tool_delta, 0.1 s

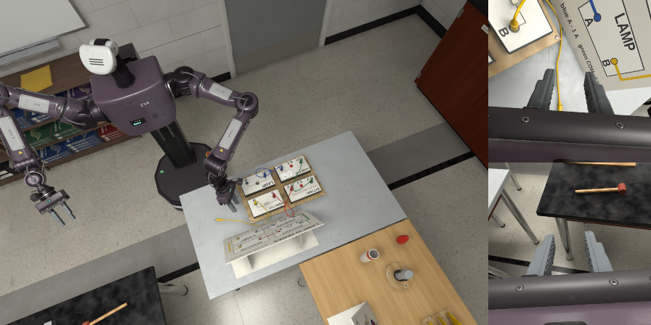R -849 1151 304, 46 58 -68, -83 0 -56, 36. L -146 1277 387, 31 86 -40, -21 -34 -92, 36. Base. Camera 1437, -7 90 43, 100 8 0

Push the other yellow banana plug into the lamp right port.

R500500500 L485511501504488488500 B500500500
